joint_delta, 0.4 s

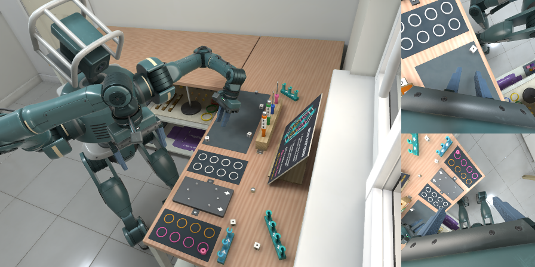R joints 133 13 -101 79 -49 98 -115, 416 -17 1100, 0 0 -100, 0 -100 0, 110. L joints 119 117 -114 129 105 -97 -80, 224 381 837, -6 -40 -92, -99 13 1, 30. Torso joints 272. Base. Camera 955 -133 1638, -63 35 -69, 59 80 -13

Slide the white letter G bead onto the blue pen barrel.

R500500500501500499500500 L495401414578490547425500 B500500500
